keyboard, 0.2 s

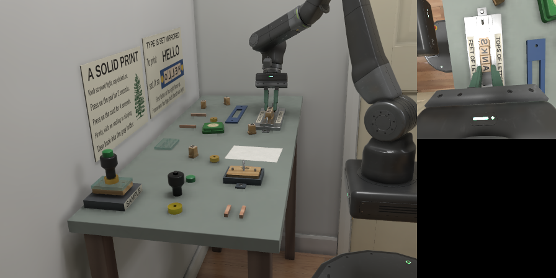R 201 399 1424, -9 93 -36, -97 0 25, 19. Base. Camera 441, -2 33 94, 100 6 0

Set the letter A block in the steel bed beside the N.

> z11
